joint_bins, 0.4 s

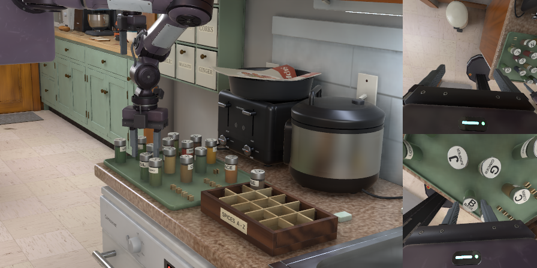R joints 86 39 -117 117 -65 -16 124, 349 -139 79, 0 0 -100, 67 -74 0, 48. L joints 124 41 -126 98 -74 23 142, 510 242 291, 0 0 -100, 0 -100 0, 110. Torso joints 929. Base. Camera -370 -1468 527, 54 80 -25, 83 -55 1

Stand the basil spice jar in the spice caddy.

122 126 126 122 133 124 123 111 128 128 128 128 128 128 128 255 128 128 128 128
